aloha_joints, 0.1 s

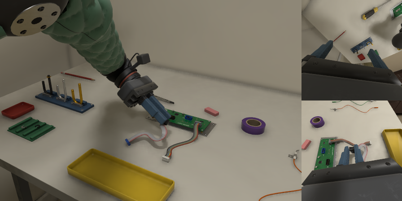R joints 113 -15 -122 81 -101 97 122, 787 241 62, 58 -58 -57, -59 -78 19, 16. L joints 139 -11 115 100 44 74 109, 629 625 311, 0 0 -100, 0 -100 0, 110. Torso joints 541. Camera 646 -388 431, 15 88 -45, 98 -17 -1
[2.426, -0.201, 2.004, 1.752, 0.760, 1.292, 1.899, 1.00, 1.970, -0.260, -2.123, 1.410, -1.755, 1.690, 2.124, 0.15, 0.541]

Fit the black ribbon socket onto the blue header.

[2.426, -0.200, 2.004, 1.751, 0.760, 1.292, 1.899, 1.00, 1.979, -0.215, -2.078, 1.417, -1.740, 1.620, 1.947, 0.00, 0.541]
